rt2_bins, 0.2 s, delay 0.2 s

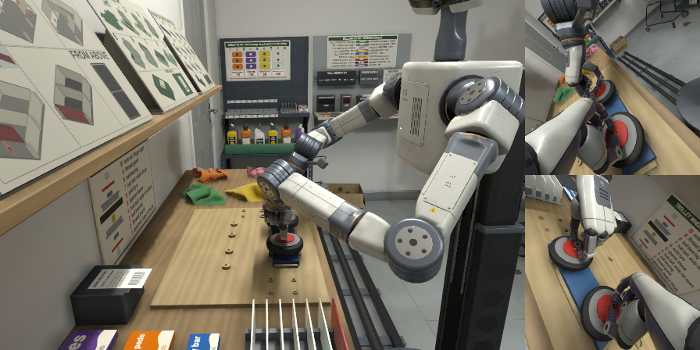R 470 -86 70, 0 0 -100, 89 45 0, 4, tips 16 33 106, 19 59 108, 7 45 63, -10 43 56, -22 41 51. L 476 65 70, 0 0 -100, 8 100 0, 5, tips 17 -32 107, 19 -59 109, 6 -45 63, -10 -43 56, -22 -42 51. Base. Camera 550 966 522, -2 -96 -29, -100 3 -2

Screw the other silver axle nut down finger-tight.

0 128 129 127 127 128 199 223 128 130 127 128 127 129 128 128 131 128 127 131 128 126 131 128 128 128 128 128 128 221 128 126 128 128 129 128 128 128 130 128 129 130 129 129 130 128 128 128
